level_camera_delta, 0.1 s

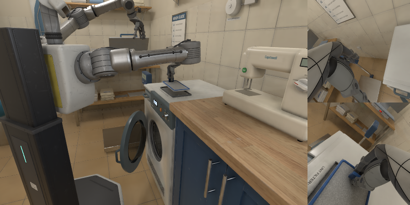R 131 284 1252, 0 100 0, -34 0 94, 4, tips 17 41 135, 25 62 136, 6 61 135, -11 74 131. L -105 -12 1333, 0 100 0, -45 0 -89, 104, tips 9 10 133, 25 -112 135, 6 -113 135, -11 -113 131. Camera 1211, 0 35 94, 100 0 0

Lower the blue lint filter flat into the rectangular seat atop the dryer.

R500504500500500500496t505525490i498489496m500490495 L500500500500500500500
